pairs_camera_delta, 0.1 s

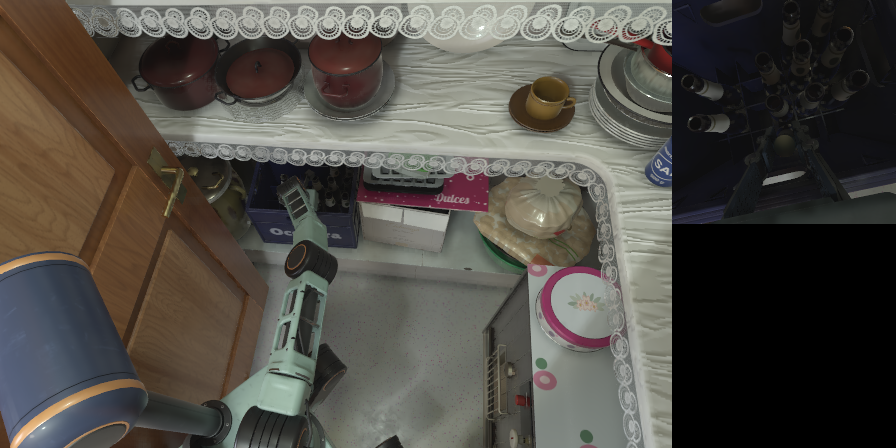R -86 -54 1550, 14 15 98, 99 6 -15, 28. Camera 1515, -11 -47 -88

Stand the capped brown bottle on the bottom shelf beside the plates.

position x=-1 y=-3 z=-6 rotation rx=+0.7 ry=+0.1 rz=-0.1 grip=-5
